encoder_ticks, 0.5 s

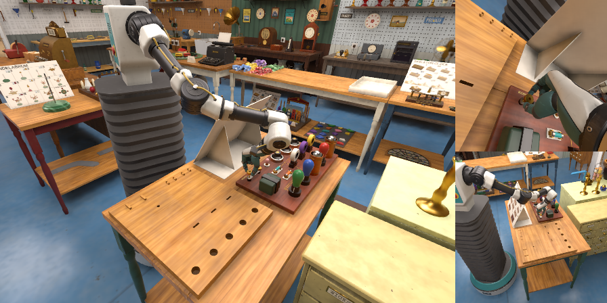R joints 11 54 52 81 -104 -131, 250 -568 46, 0 0 -100, -20 98 0, 9, tips 15 31 124, 15 64 126, 7 45 63, -10 43 55, -22 42 51. Torso joints 445. Base. Camera -213 -1184 597, 43 74 -51, 87 -49 1
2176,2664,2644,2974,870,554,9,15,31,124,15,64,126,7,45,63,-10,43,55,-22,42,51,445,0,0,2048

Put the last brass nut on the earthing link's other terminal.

2203,2644,2602,2939,870,526,0,17,44,120,17,53,123,7,45,63,-10,44,55,-21,41,52,445,0,0,2048
